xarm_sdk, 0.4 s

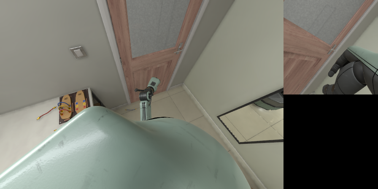R 534 309 1015, 48 12 -87, 84 21 49, 13, tips 19 35 149, 20 80 151, 8 52 90, -13 48 80. Base. Head 43 60. Camera 79 45 1721, 37 34 -87, 68 -74 0
arm.set_servo_cartesian([534.0, 309.1, 1015.3, 150.3, 0.1, 103.9])
arm.set_gripper_position(93)
arm.move_thumb(19.0, 34.5, 149.2)
arm.move_index(20.2, 80.0, 151.3)
arm.move_middle(7.7, 52.4, 89.7)
arm.move_ring(-13.3, 48.4, 79.9)
base.move(0.0, 0.0, 0.0)
head.move(42.5, 60.1)

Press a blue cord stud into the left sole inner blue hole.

arm.set_servo_cartesian([534.0, 309.3, 1015.2, 150.3, 0.1, 103.9])
arm.set_gripper_position(94)
arm.move_thumb(19.1, 34.5, 149.2)
arm.move_index(20.3, 80.2, 151.3)
arm.move_middle(7.4, 52.4, 89.3)
arm.move_ring(-13.2, 48.4, 79.6)
base.move(87.1, 3.8, 5.0)
